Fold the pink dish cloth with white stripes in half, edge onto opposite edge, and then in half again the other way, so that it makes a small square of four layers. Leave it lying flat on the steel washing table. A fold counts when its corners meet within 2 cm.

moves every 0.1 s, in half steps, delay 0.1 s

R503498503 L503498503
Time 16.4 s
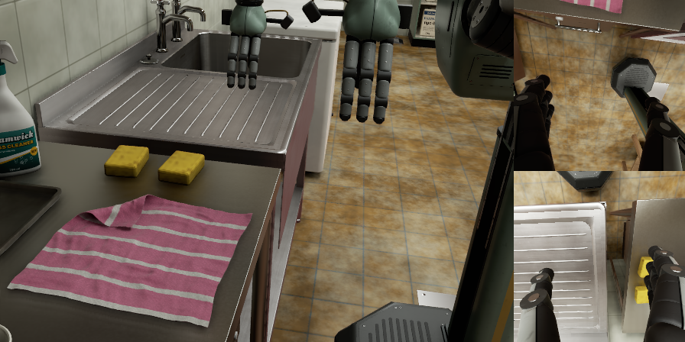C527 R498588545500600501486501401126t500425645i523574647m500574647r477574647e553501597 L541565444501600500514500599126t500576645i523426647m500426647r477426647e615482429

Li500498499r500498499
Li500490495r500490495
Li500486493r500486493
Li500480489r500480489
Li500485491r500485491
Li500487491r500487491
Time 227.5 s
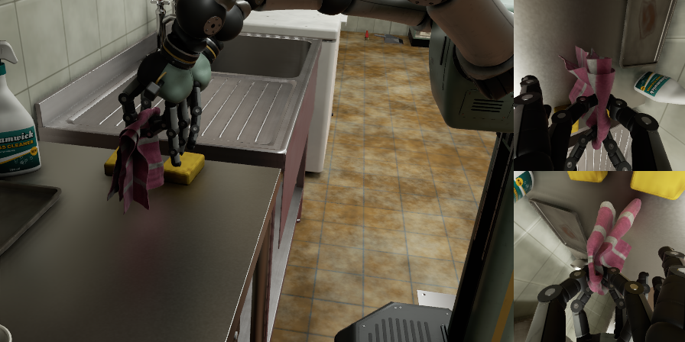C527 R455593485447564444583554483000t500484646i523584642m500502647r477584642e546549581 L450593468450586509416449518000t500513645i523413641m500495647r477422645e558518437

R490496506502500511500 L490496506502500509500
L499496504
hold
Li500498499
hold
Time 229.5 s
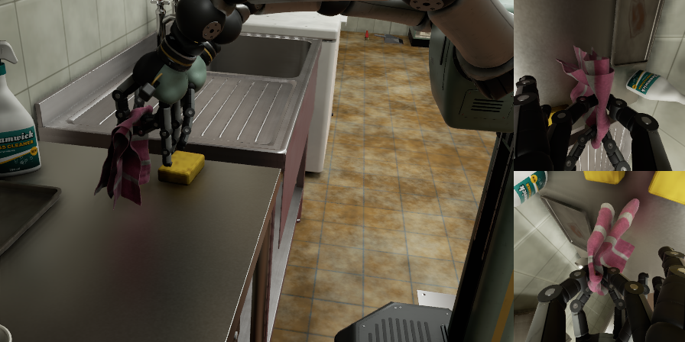C527 R454593486445562444581556483000t500484646i523584642m500502647r477584642e546550582 L450594468449585510417448518000t500513645i523411640m500495647r477422645e558519437

R540528495497500479500 L539528492494500482500
R546530494496500474500 L545530492495500478500
R551532493496500474500 L549530493494500474500
R551530493494500474500 L549530493494500474500e482502518
R548528495494500472500 L547528492494500474500
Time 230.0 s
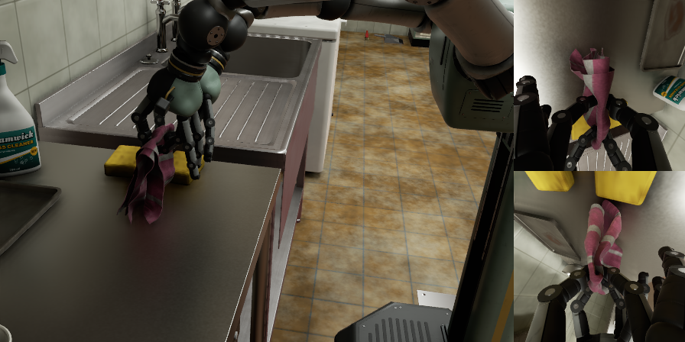C527 R466602483461571441592535481000t500484646i523584642m500502647r477584642e545553582 L462603465468594505408467520000t500513645i523411640m500495647r477422645e556518439

R546524494496500474500 L543526491495500476500
R539520492496500481500 L536520494496500483500
R527514498497500487500 L526512496497500487500
R516504500500500492500 L515504499
L506500501498500498500
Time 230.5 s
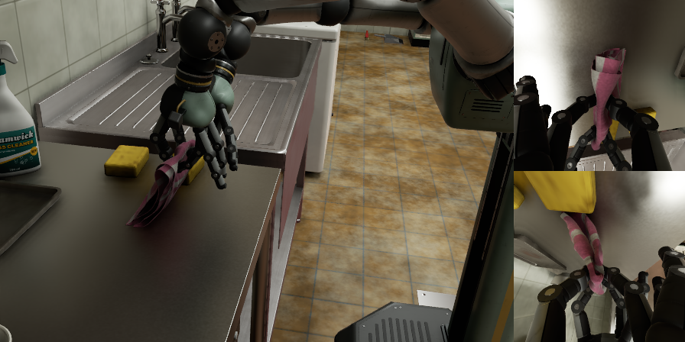C527 R474607481472574439596519480000t500484646i523584642m500502647r477584642e545555582 L470608464482598502404482521000t500513645i523411640m500495647r477422645e554518442

hold
R503498503
hold
R508500502 L506500501
R521510499498500498500 L519510498498500498500
R531520497499500494500 L534518493499500494500
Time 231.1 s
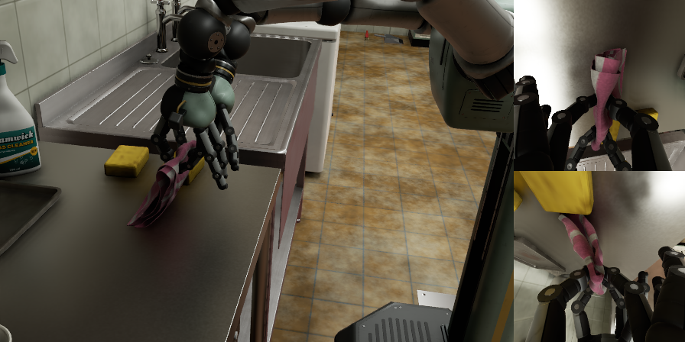C527 R475608481473575440596518480000t500484646i523584642m500502647r477584642e545556582 L470608463483598502404483521000t500513645i523411640m500495647r477422645e554518442

R543526493500500490500 L545526492500500492500
R547530490500500490500 L549530491498500491500
R551532491500500492500 L552530489497500493500
R551532493499500494500 L551530491499500496500
R553532491 L551532491
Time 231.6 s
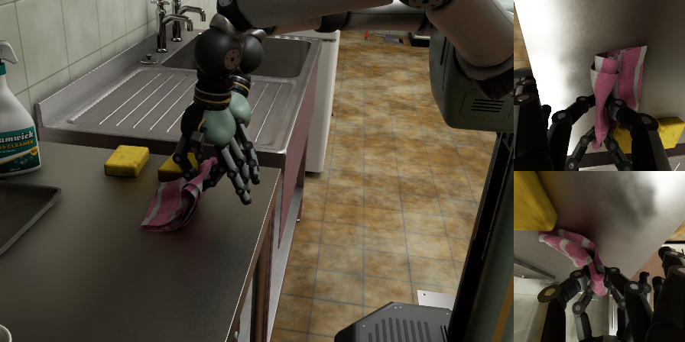C527 R487616478479577439597511479000t500484646i523584642m500502647r477584642e544562585 L483617460490599500403490521000t500513645i523411640m500495647r477422645e559520435

R551532491501500504500 L550532489502500502500e529528455
R551532493504500511500 L550530487502500511500
R544526494504500517500 L545524490502500517500
R534516495502500517500 L534516493504500517500
R523510499501500513500 L523508499503500513500
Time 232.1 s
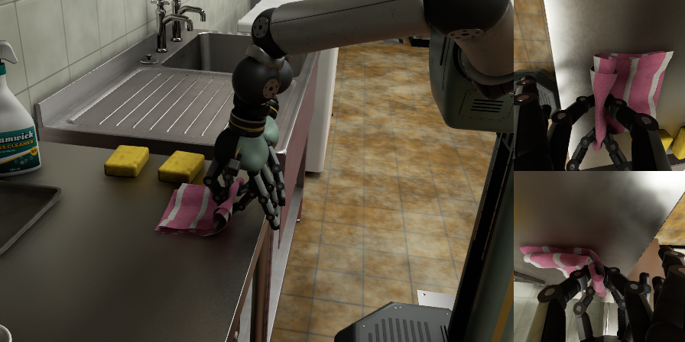C527 R499625476472576441596519480000t500484646i523584642m500502647r477584642e543569590 L495625458481598502404481521000t500513645i523411640m500495647r477422645e571529421

R510504500501500506500 L510502502501500506500
hold
hold
hold
hold
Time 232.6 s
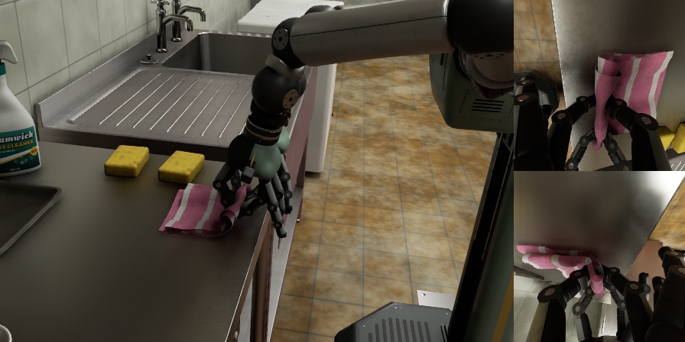C527 R500626476469575441595523480000t500484646i523584642m500502647r477584642e543569591 L496626458477597503405477521000t500513645i523411640m500495647r477422645e573530419

R503498503
R502498500
L502498500
R502496500 L502498500500500502500
hold
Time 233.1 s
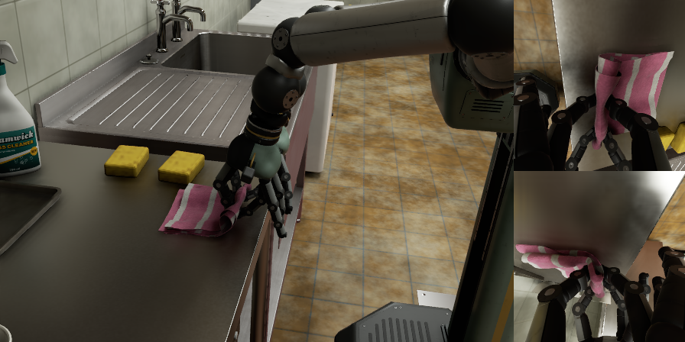C527 R500626475469575441595523480000t500484646i523584642m500502647r477584642e543569591 L497626457477597503405477521000t500513645i523411640m500495647r477422645e573530419

L504496501
hold
R501500504499500494500 L502498502499500494500
R497500503497500487500 L497500503497500485500
R493500505494500480500 L493502505494500480500
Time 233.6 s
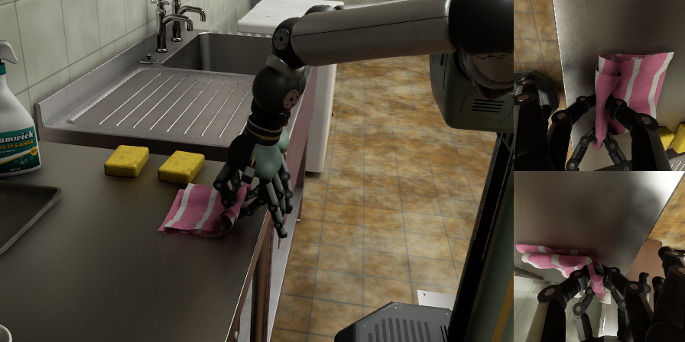C527 R500626475472576441596520480000t500484646i523584642m500502647r477584642e543570590 L497626457480598503404480521000t500513645i523411640m500495647r477422645e570528422

R493500505495500478500 L492502506495500478500
R495500503497500479500 L493500505495500478500
R498500502496500481500 L495500503495500478500
R498500502494500480500 L498502502495500478500
R497502503495500478500 L497502503496500481500
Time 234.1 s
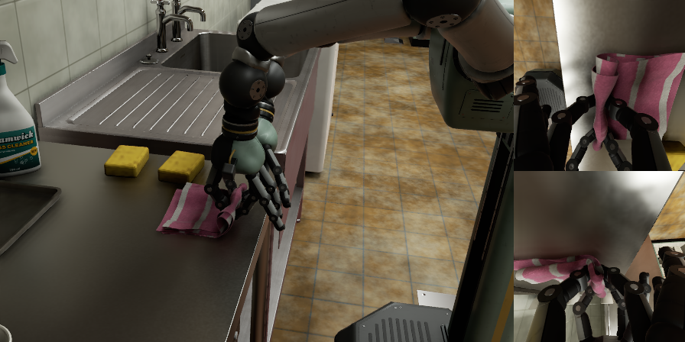C527 R499626476487577438598500479000t500484645i523584642m500502647r477584642e544570587 L495627458501600498402501522000t500513645i523411640m500495647r477422645e557523435

R497502503494500480500 L497502503496500481500
R499502504496500483500 L498502502496500483500
R501502504499500487500 L499502504496500489500
R502502502t500508497i500499501m500488494r500499500 L502500502
Rt500509497i500497502m500486493r500497501
